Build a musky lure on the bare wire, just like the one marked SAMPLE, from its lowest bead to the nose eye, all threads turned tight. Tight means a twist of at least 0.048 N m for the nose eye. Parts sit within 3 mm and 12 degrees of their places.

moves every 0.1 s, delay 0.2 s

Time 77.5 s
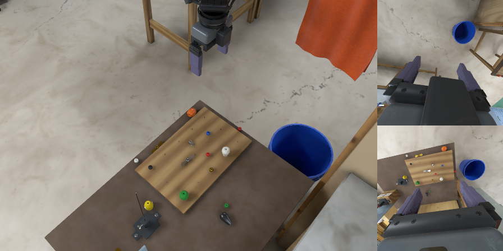C557 R518666406500600500568500573094e455581445 L693651520500600500432500427094e618579536

hold
B500496500
B501485500
B502471500
B503458499
B504448499
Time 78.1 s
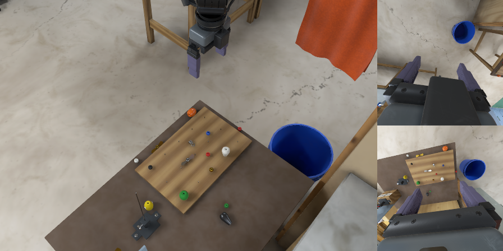C557 R516666403500600500568500573094e453581443 L691651517500600500432500427094e616579534

B505443499
B505442500
B504445500
B503453500
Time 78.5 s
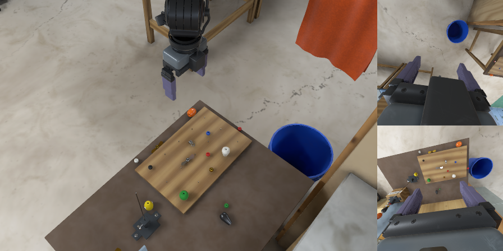C557 R500665384500600500568500573094e439581426 L676651498500600500431500427094e603579516

B503463499
B502476499
B501490500
hold
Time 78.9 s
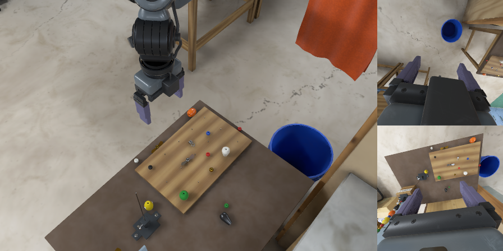C557 R488665369500600500568500573094e425581409 L663651482500600500431500427094e589579499

hold
hold
hold
hold
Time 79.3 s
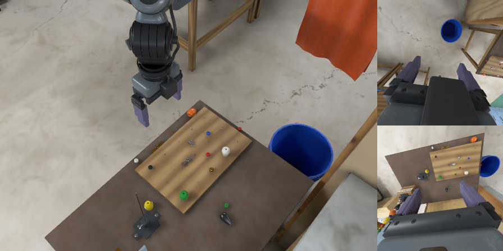C557 R488666368500600500568500573094e424581407 L663651482500600500431500427094e588579497

hold
R500499500 L500499500
R500494500e500494500 L500494500e500494500
R500487500e500487500 L500487500e500487500
R500481500e500482500 L500481500e500482500
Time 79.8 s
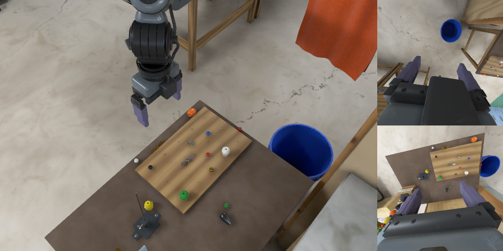C557 R487665368500600500568500573094e424581407 L663651482500600500431500427094e588579498

R500477500e500479501 L500477500e500479502
R500476500e501478502 L500476500e501478502
R500479500e500479501 L500479500e501480501
R500481500e500481500 L500481500e500481500
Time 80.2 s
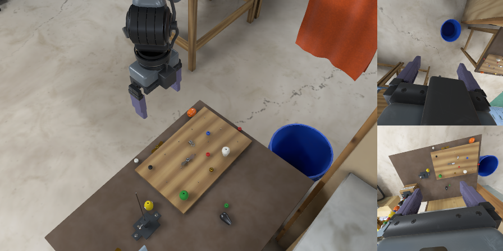C557 R487656368500600500568500573094e424574408 L663641482500600500431500427094e588571498

R500480500e500481500 L500481500e500481500
R500480500e500481500 L500480500e500481500
R500481500e500481500 L500480500e500481500
R500482500e500481500 L500481500e500481500
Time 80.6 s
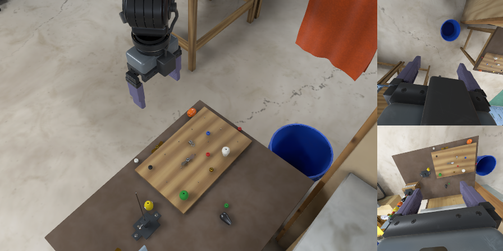C557 R487646368500600500568500573094e424565408 L663632482500600500431500427094e588562498

R500482500e500481499 L500482500e500481500
R500482500e500481499 L500482500e500481499
R500481500e500481500 L500481499e500481500
R500481500e500481500 L500482499e500481500
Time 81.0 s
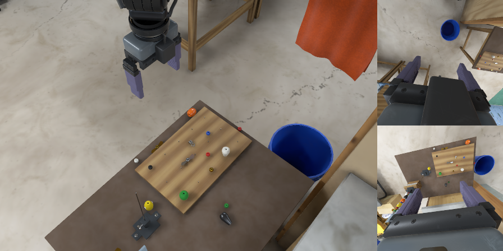C557 R487638368500600500568500573094e424556408 L663624482500600500431500427094e588553498

R500485500e500482498 L500485500e500482498
R500492500e499487497 L500491500e500487496
hold
hold
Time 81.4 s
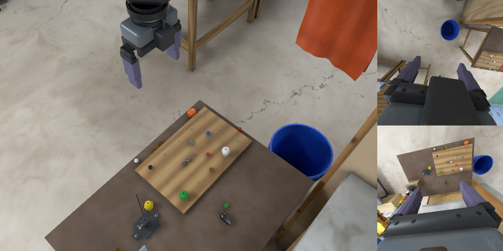C557 R487631368500600500568500573094e424547408 L663616481500600500431500427094e588545498

R500499500
hold
hold
R497504498500493502500
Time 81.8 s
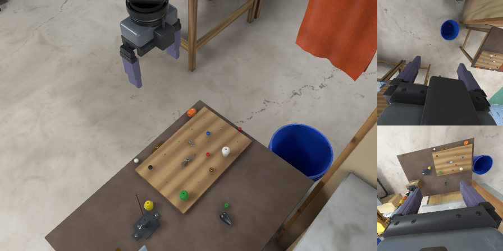C557 R487631368500600500568500573094e424546407 L663616481500600500431500427094e588544497

R494510495501484504500
R491516492502475506500
R489520490502468508500
R487522488502465509500e518500487
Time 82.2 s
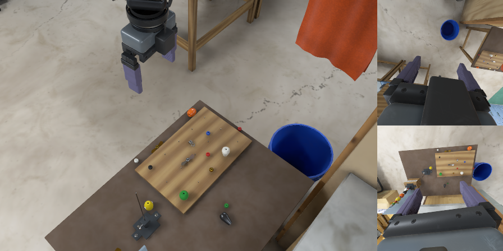C557 R486634367496600501555502584094e426545406 L663616481500600500431500427094e588544497

R487523487501463510500e516504485
R487524487500462510500
R487523486499463509500e510505489
R487523485498463509500e502511488
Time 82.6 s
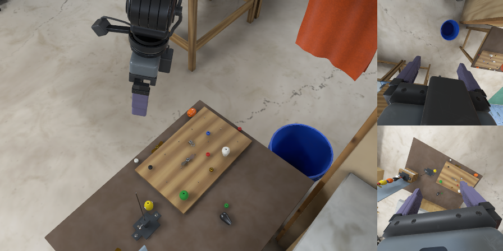C557 R480644361482598497502504600094e434545401 L663616481500600500431500427094e588544497

R488523485496463509500
R489523485495463508500
R489522484494462507500
R490522484492462506500
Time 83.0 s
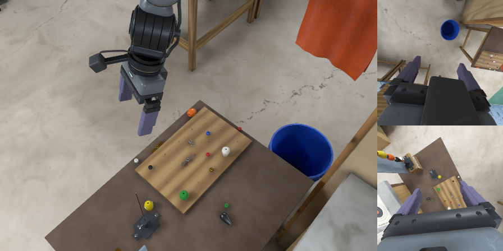C557 R474655354474595480447503585094e437548397 L663616481500600500431500427094e588544497

R492523485491463506500
R493523485491463504500e475513504
R493522485491463503500e466514510
R493521486491464501500e464514514
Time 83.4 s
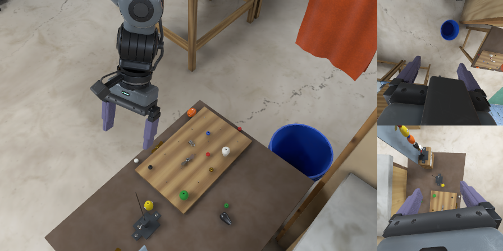C557 R470665347484589457409503541094e432552395 L663616481500600500431500427094e588544497

R496521488491465499500e467511517
R496520488491466498500e474510515
R496520489491466497500
R496519489491465497500
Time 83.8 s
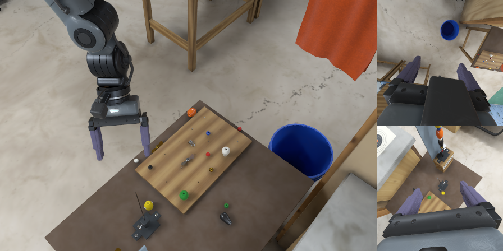C557 R467675341510582444401503487094e418558401 L663616481500600500431500427094e588544497

R495519489490465497500
R496516491491470496500
R497511495494478497500
R498506497497487498500
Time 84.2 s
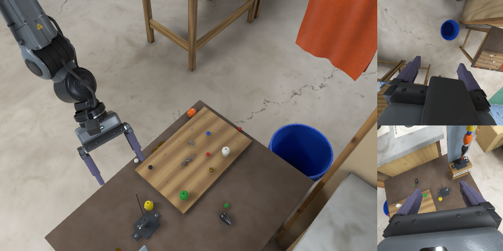C557 R465684337542574447421501439094e411565402 L663616481500600500431500427094e588544497

hold
hold
hold
hold
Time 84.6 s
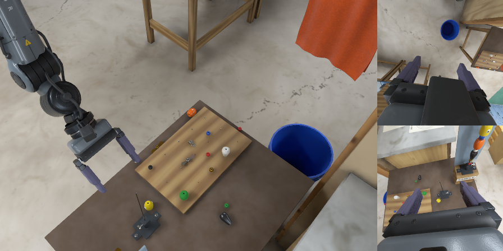C557 R464686336552571452432500427094e410570400 L663616481500600500431500427094e588544497

R506506505500500500460
R513513511500500500460
R520520517500500500460
R526526522
R529530525
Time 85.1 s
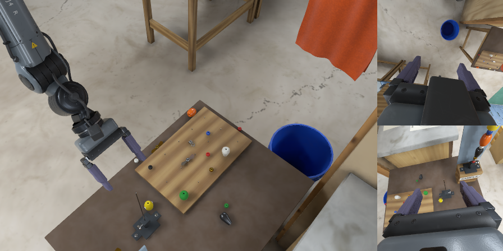C557 R468690339552571452432500427094e409572398 L663616481500600500431500427094e588544497

R531531527500500500460
R531531527500500500460
R532531527500500500473
R531531527
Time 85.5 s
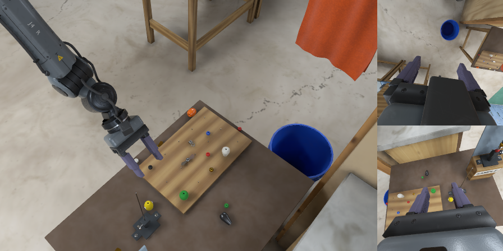C557 R482703350552571452432500427049e409586393 L663616481500600500431500427094e588544497

R531532527
R531532527
R531531527
R531531527
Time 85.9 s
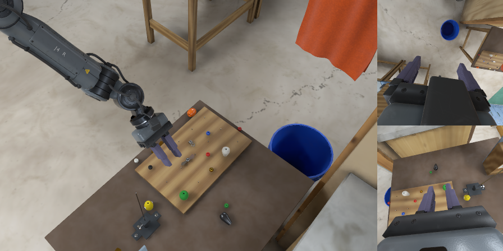C557 R496718362552571452432500427029e410607390 L663616481500600500431500427094e588544497

R531532526
R531532527
R531531527
R529530526
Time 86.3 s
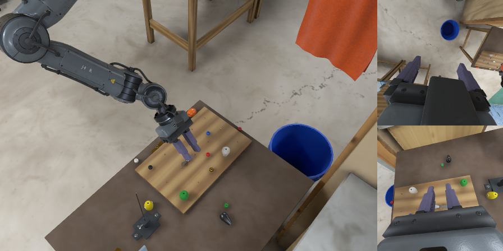C557 R510732374552571452432500427029e414631392 L663616481500600500431500427094e587544497

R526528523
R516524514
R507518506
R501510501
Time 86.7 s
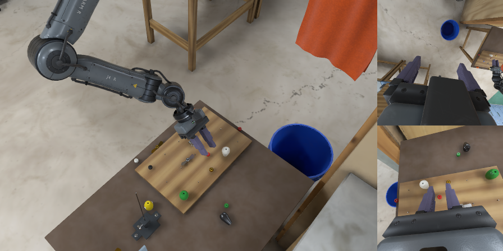C557 R522745385552571452432500427029e423652398 L663616481500600500431500427094e588544497

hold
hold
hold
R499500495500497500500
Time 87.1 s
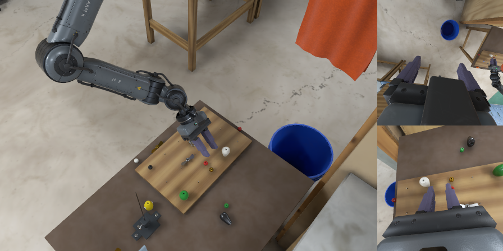C557 R523749386552571452432500427029e426656400 L663616481500600500431500427094e588544497

R498501489500493500500
R496502483500490500500
R495503482500488500500
R494504482500487500500
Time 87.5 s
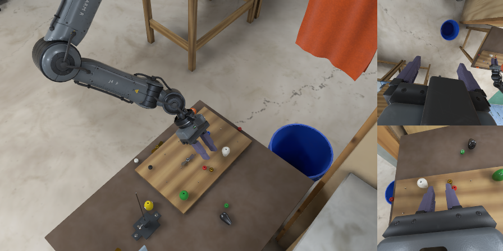C557 R522749382555571455437500422029e425654398 L663616481500600500431500427094e588544497

R495505483500488500500
R496509489500493500500
R499511496
R500511501501499500500
